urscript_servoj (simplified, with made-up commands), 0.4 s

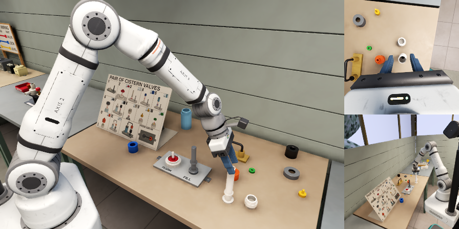R joints 15 27 111 -37 27 -108, 586 -202 161, 24 -35 -91, -83 -56 0, 46. Torso joints 541. Base. Camera 109 -597 679, 47 74 -48, 84 -55 -3
servoj([0.2563, 0.4636, 1.9438, -0.6438, 0.4799, -1.8816])
rq_move(148)
set_torso([0.541])
set_base([0.000, 0.000, 0.0000])

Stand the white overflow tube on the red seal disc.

servoj([0.2558, 0.5148, 1.9668, -0.7425, 0.4219, -1.7717])
